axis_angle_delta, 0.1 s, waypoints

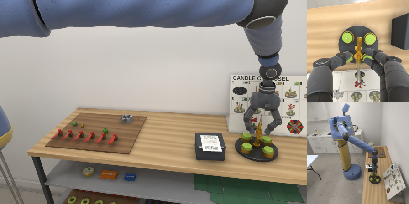R 846 -720 112, 1 0 -100, -11 99 0, 39, tips 0 -32 177, 15 30 178, -15 30 178. Base. Camera -92 -703 638, 80 43 -41, 45 -89 -5

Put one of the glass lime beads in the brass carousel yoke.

position: 0.0 0.0 1.5; gripper: 4.0; thumb: 0.0 -0.1 0.0; index: 0.0 0.0 0.0; middle: 0.0 0.1 0.0
